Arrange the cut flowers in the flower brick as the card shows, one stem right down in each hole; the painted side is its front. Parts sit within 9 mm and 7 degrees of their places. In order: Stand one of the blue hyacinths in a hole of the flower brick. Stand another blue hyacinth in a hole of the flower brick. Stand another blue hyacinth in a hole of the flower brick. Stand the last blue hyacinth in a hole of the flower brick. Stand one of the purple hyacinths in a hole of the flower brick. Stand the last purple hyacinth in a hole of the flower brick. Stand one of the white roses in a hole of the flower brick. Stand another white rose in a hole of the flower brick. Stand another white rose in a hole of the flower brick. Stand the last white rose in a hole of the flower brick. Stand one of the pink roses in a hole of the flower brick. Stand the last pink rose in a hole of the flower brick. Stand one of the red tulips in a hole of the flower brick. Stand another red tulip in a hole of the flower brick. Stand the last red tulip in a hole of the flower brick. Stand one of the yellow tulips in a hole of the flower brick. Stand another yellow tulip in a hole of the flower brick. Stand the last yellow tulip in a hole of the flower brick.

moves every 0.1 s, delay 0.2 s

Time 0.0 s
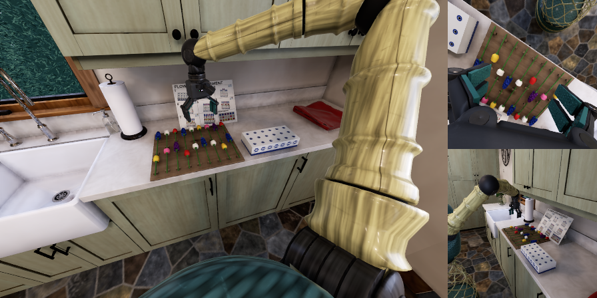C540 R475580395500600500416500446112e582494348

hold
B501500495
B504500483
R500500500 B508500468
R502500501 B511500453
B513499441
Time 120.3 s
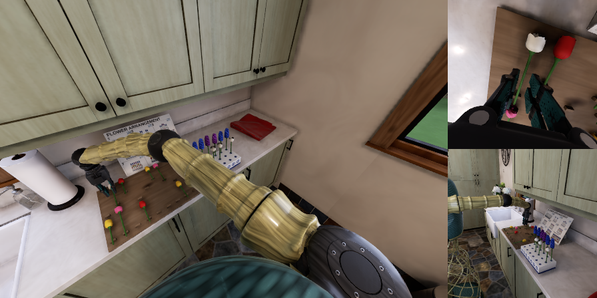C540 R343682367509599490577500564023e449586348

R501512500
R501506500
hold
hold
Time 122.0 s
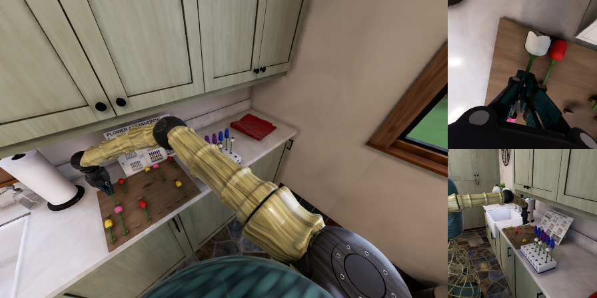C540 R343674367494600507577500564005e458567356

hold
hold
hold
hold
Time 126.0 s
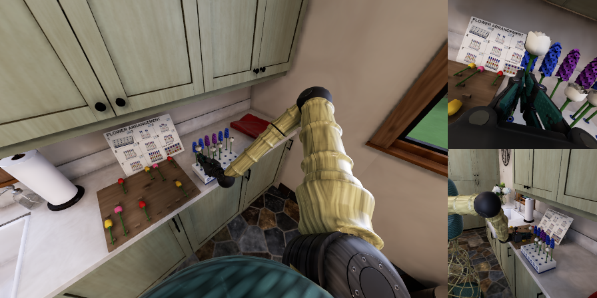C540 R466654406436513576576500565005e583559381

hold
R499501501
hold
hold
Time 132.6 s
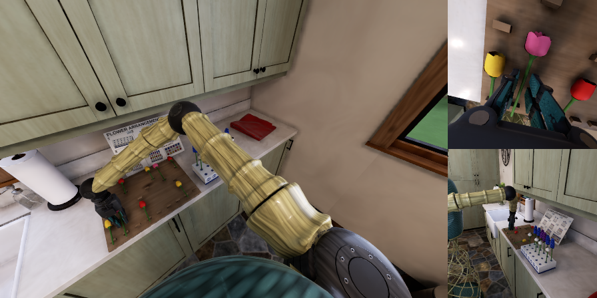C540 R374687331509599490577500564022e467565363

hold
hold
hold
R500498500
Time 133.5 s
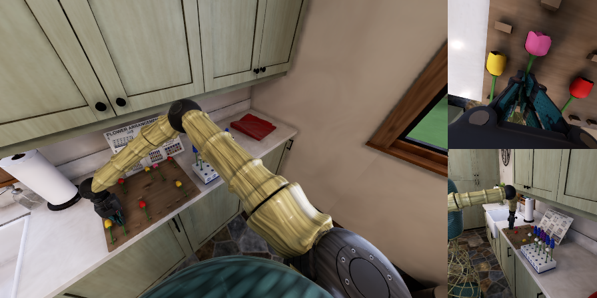C540 R374683330504600494577500564005e469557362

R502477497510499508500
R500489499
hold
R500501501
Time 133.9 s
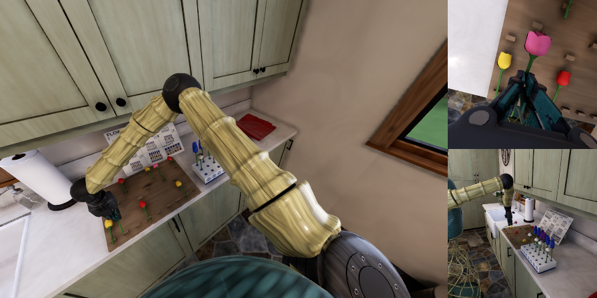C540 R375671330491599510576500565005e470541358

hold
hold
hold
R500500499
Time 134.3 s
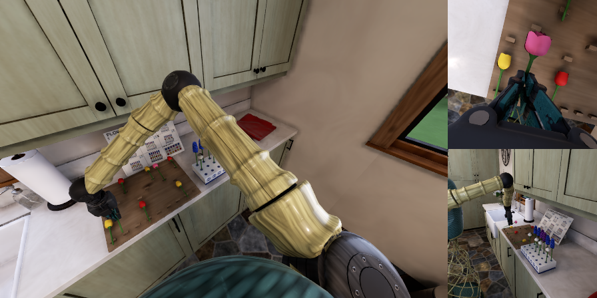C540 R375671330491599510576500565005e470541358

hold
hold
R506498504502500502500
R513496509504501503500
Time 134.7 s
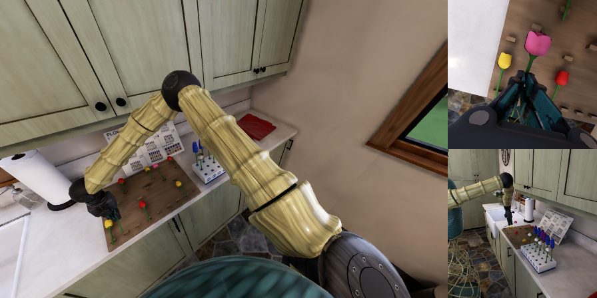C540 R375671329491599510576500565005e470541358

R524492516506500505500
R534489523508500507500
R541488527510500508500
R544488528511500508500e533471505
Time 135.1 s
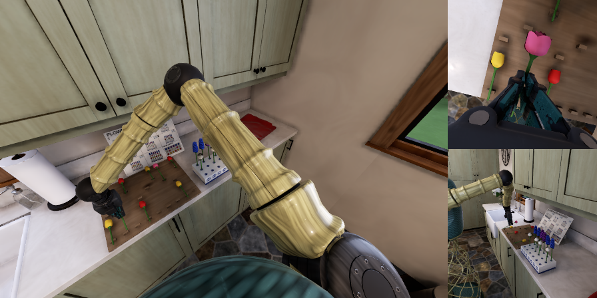C540 R383669335485597517576500565005e477532359

R545489528511500508500
R545489528511500508500
R546490528511500509500
R546490527511501509500
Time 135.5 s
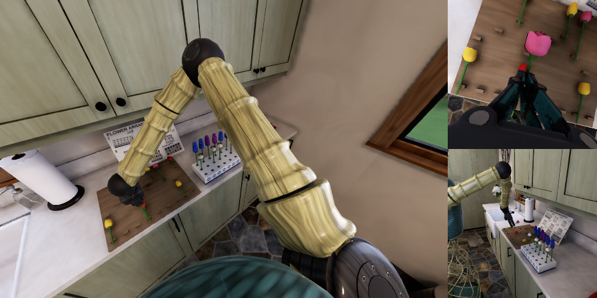C540 R402664347473591532576500565005e494521363

R546491527511501509500
R545491527511500508500
R546492526511500508500
R547492526512500509500
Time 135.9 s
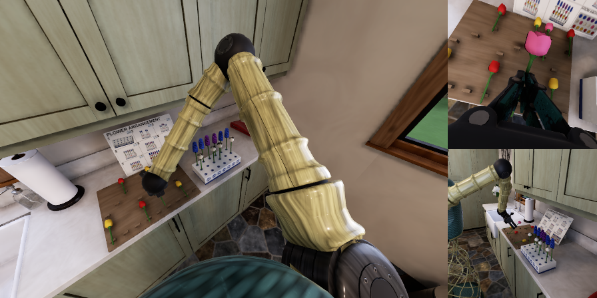C540 R422659359461580546577500564005e517523372

R547493527512500509500e561518515
R547494527511501509500e563518512
R547495527511501508500e566520509
R547495528511500508500e567521504
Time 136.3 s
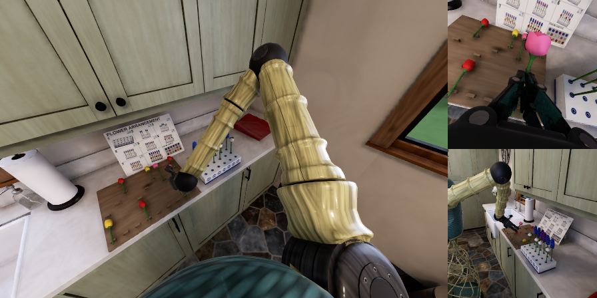C540 R442656371451565558576500565005e544530379

R546496529510500508500e568521499
R546496530510501507500e568522494
R545497531509501507500e570522489
R544497532508500507500e569522484
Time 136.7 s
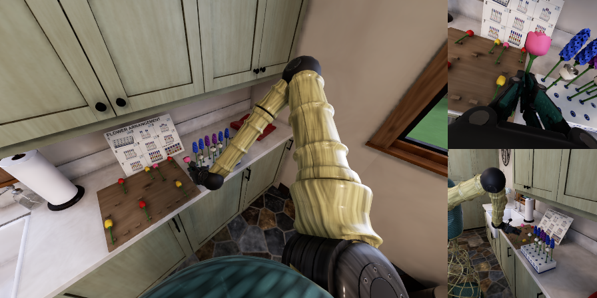C540 R462654383444549566576500565005e574539378

R544498533508500506500e566520481
R543499534508500505500e564523477
R541498535507500505500e560522474
R540498536505501505500e556521472
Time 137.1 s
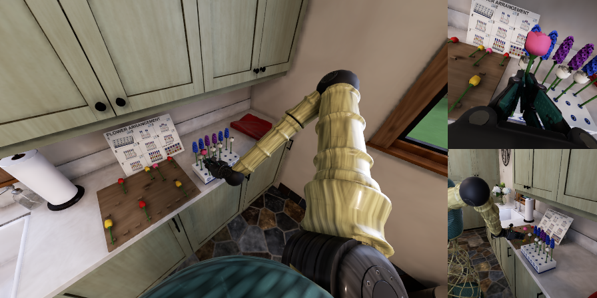C540 R481652397440535572577500564005e604548370

R539499537505501504500e550522472
R536500539505500504500e542524474
R531501543505500504500e531523480
R525502545505500504500e516519490
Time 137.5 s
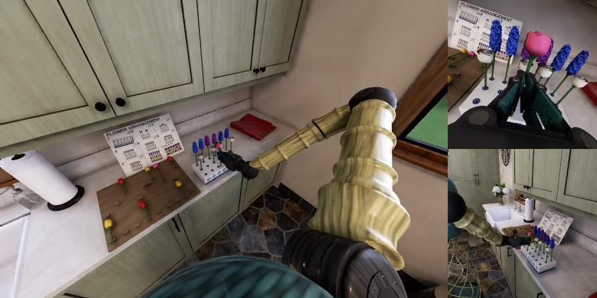C540 R499652414438525574577500564005e625558358

R511504543505501504500
R497505537504501503500
R490504524503501502500
R489502511
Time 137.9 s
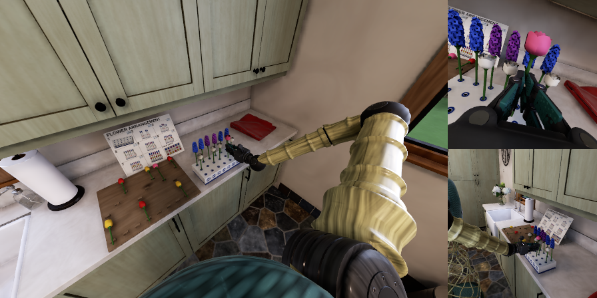C540 R507653433437515576577500564005e625563359

R492500502
R495498499500500500500
hold
hold
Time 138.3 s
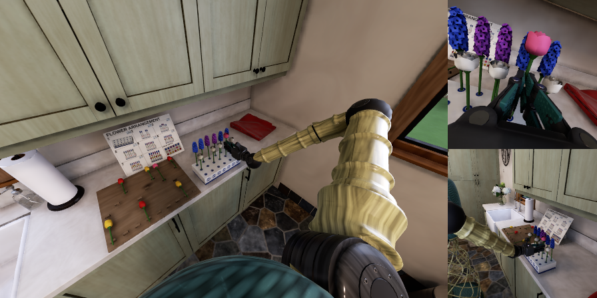C540 R504654438437513576577500564005e621563363

hold
hold
hold
hold
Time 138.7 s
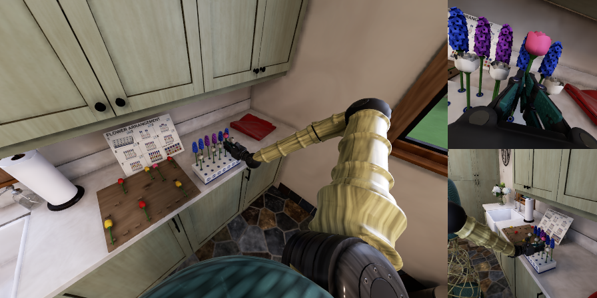C540 R504654438437513576577500564005e621563362

R499500499
hold
hold
hold
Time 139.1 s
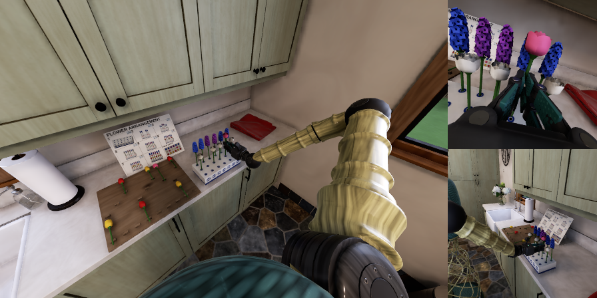C540 R503654437437513576577500564005e621563362

R499503500
R499508501
R500512501
R500514501
R500518499
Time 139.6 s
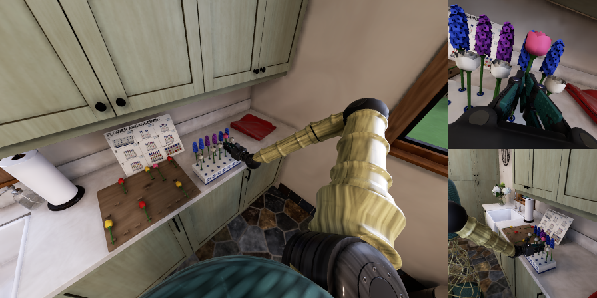C540 R503657438437513576577500564005e619564364

R499521499
R499520500
R500518500
R500510499
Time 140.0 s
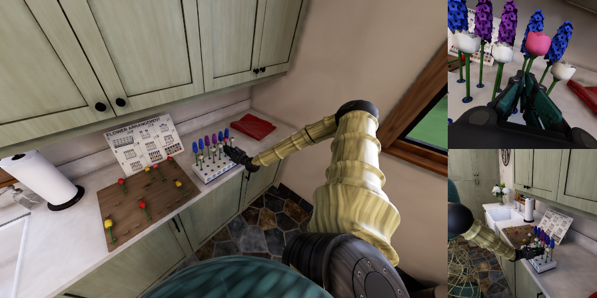C540 R503665438437513576577500564005e614567368

hold
hold
hold
hold
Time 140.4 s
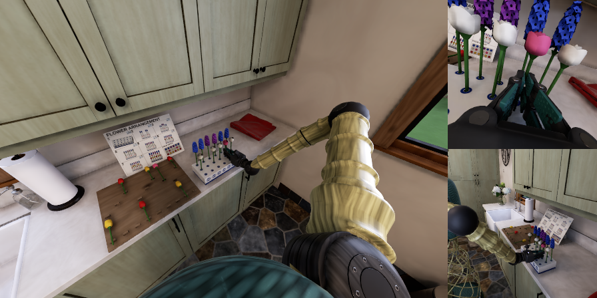C540 R503669438437513576577500564005e612568369

R500500500
hold
R500499500
hold
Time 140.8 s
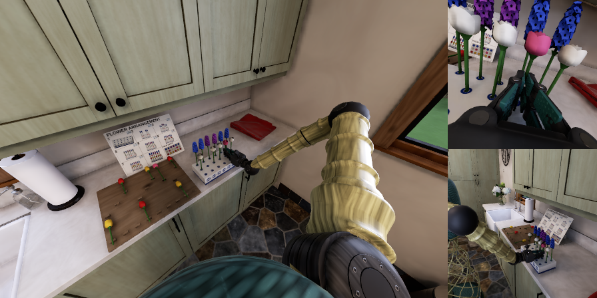C540 R504669438437513576577500564005e612568369

hold
hold
R499500499500500500520
hold
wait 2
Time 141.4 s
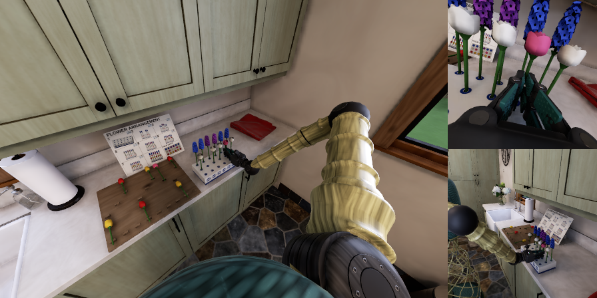C540 R503669438437513576577500564020e612568369

R502499497
R506499492
R510499481499500499500
R511499468498500498500
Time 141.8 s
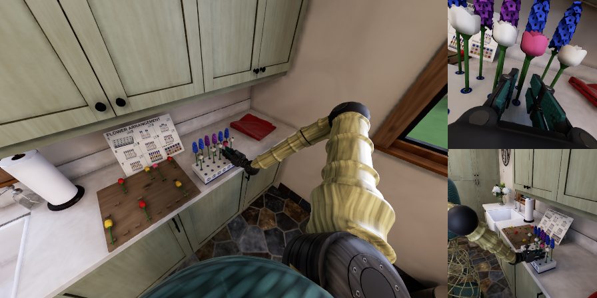C540 R504669437437513576577500564026e614569368

R502499459495500496500e516493488
R486498456491500493500e500481498
R471497457489500490500e481473509
R462497460488500489500e464466518
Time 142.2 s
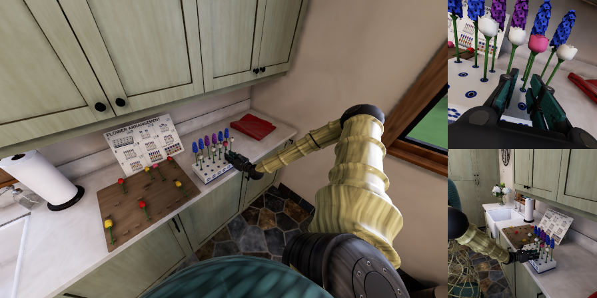C540 R506669423438521575577500564026e619565364

R459498463487500489500e449460523
R457498466487500489500e437457524
R457499469487500489504e429457521
R456500472487500489500e424457517
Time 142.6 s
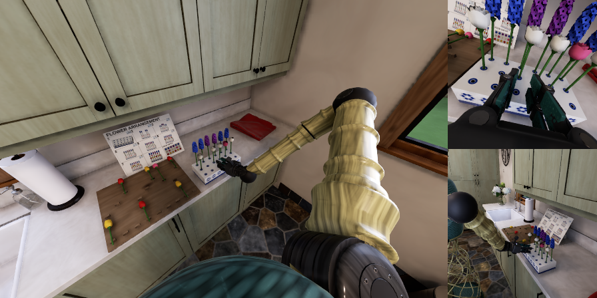C540 R489668405443546568577500564026e600550373

R454500475487500490505e428465512
R451500477487500490500e441479508
R450501481487500489505e450489506
R450502487486500488500e451492505
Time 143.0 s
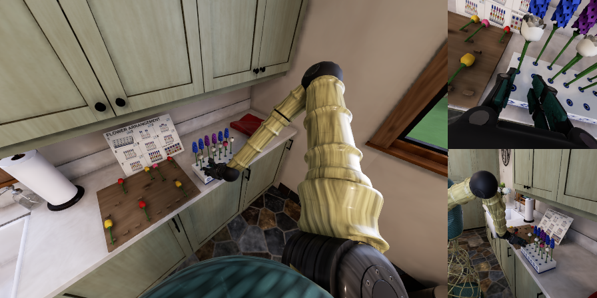C540 R472668394451564559577500564035e571536378

R450503494486500489500e451493504
R451504500486500489500e452495502
R455504504487499490500e452495499
R459503507488499491500e445486493
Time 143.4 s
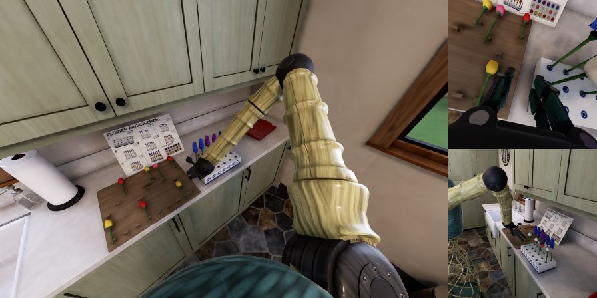C540 R450670390464582545577500563040e549534380

R461503510489500491500e447490493
R460504512489501491500e463511501
R460505513488501490500e472525506
R461506517487500490500e469530506
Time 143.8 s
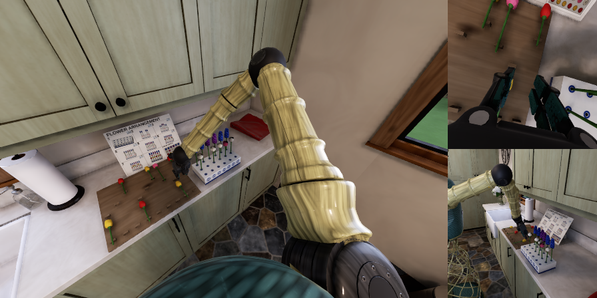C540 R432671394476593529577499564040e528533379

R459506518487500490500e466534505
R456505517487500490500e462541504
R456505517488500490500
R460505518489500491500
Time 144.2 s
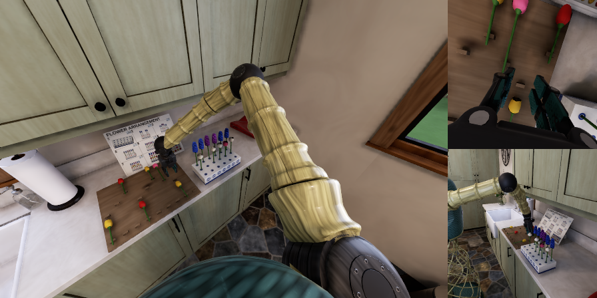C540 R414674401492599510577500564040e513548381

R465505516490500492500
R474504512492500494500
R483502507496500496500
R492500504499500498500
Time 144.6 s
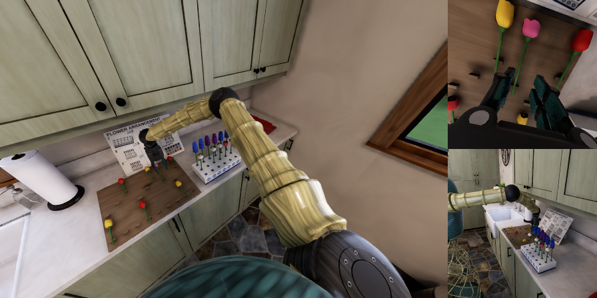C540 R397676408505600493577500564040e495565378

hold
R500500500
hold
R499500500500500500482
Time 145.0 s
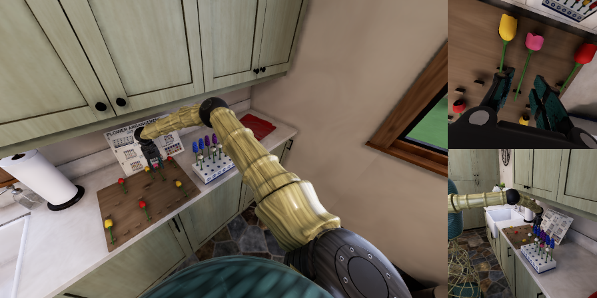C540 R394676410508599490577500564040e491567377

R499505500
R500512500500499500500
R500519500
R499521500
